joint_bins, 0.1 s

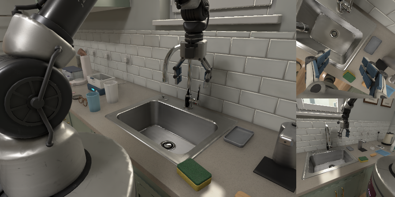R joints 39 37 84 1 56 -13, 464 -345 1100, 5 -2 -100, -44 -90 -1, 100. Torso joints 148. Camera -234 -220 1330, 92 7 -39, 5 -100 -4

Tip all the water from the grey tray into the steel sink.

136 137 118 128 128 128 212 128
